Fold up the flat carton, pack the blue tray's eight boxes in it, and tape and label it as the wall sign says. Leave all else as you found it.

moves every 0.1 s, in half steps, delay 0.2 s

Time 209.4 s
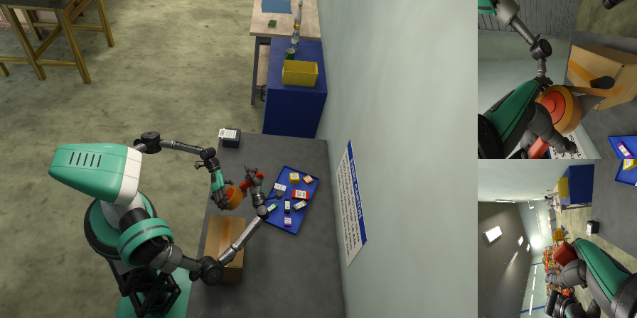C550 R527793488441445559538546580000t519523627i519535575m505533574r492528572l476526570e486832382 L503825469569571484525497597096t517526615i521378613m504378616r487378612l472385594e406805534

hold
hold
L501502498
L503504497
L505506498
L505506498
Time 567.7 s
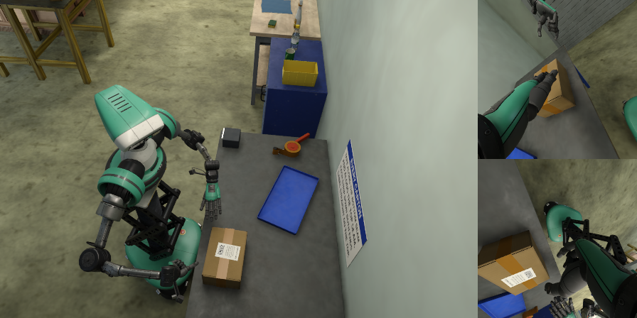C550 R463860398564546561437577508041t515508624i515585625m506544574r490540566l479539560e369829391 L479871485501599490497510599029t556396574i527357597m504347602r482355597l460377585e453855587

hold
hold
hold
hold
hold
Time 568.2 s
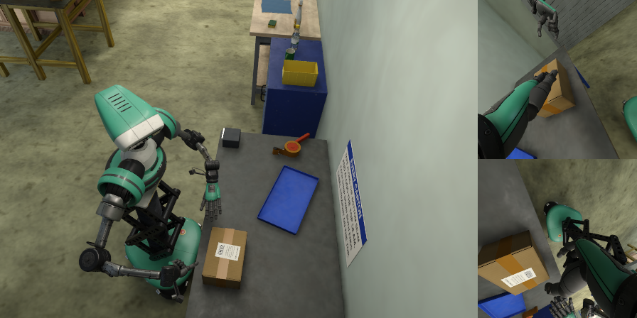C550 R463860398564546561437577508041t515508624i515585625m506544574r490540566l479539560e369829391 L479872485501599490497510599029t556396574i527357597m504347602r482355597l460377585e453855587

hold
hold
hold
hold
hold
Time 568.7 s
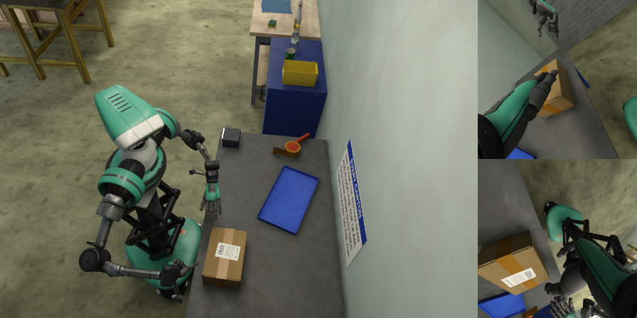C550 R463860398564546561437577508041t515508624i515585625m506544574r490540566l479539560e369829391 L479872485501599490497510599029t556396574i527357597m504347602r482355597l460377585e453855587

done
